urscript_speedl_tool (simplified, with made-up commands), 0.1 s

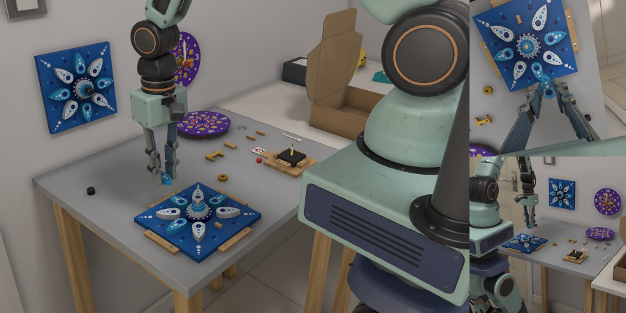R -139 468 789, -1 100 1, -69 0 -72, 25. Camera 562, 1 48 88, 100 -2 0

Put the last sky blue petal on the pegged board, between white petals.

speedl(in_tool([0.225, -0.038, 0.004, -0.03, -0.01, -0.02]), a=5)
rq_move(224)
